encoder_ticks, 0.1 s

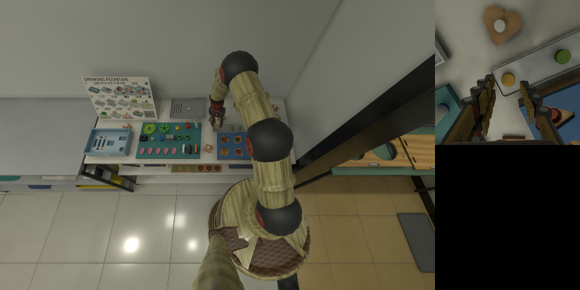R joints -7 48 26 80 0 25 40, 641 80 864, 1 0 -100, -53 -85 -1, 40. Torso joints 398. Base. Camera 40 183 1866, 41 -7 -91, -17 -99 0
1964,2591,2349,2961,2049,2329,2498,40,398,0,0,2048

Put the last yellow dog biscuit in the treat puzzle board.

1964,2625,2354,2939,2049,2315,2498,40,398,0,0,2048
